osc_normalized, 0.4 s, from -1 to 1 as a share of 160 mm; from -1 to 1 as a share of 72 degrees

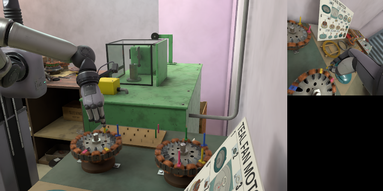R 509 -363 165, 16 9 -98, 28 -96 -4, 0, tips 13 29 104, 14 45 105, 5 37 61, -8 34 54. Base. Camera 712 -982 449, -13 94 -31, 99 13 -3

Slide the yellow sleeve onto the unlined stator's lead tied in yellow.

[0.000, -0.001, -0.037, 0.000, 0.000, 0.000, 1.00, 0.000, 0.000, 0.000, 0.000, 0.000, 0.000, 0.000, 0.000, 0.000, 0.000, 0.000, 0.000, 0.000, 0.000, 0.000]
